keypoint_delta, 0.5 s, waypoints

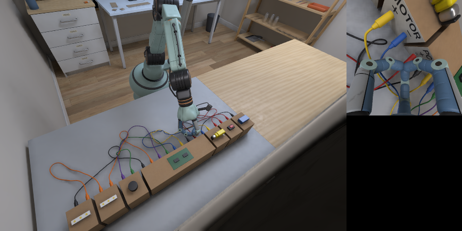R 123 598 377, 29 85 -45, -55 -24 -80, 1, tips 0 -9 133, 7 3 129, -7 6 134. Base. Camera 636, 5 78 63, 100 -6 0

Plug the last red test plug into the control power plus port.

R497511505523481480512474469t500518486i484491485m522485477 B500499500
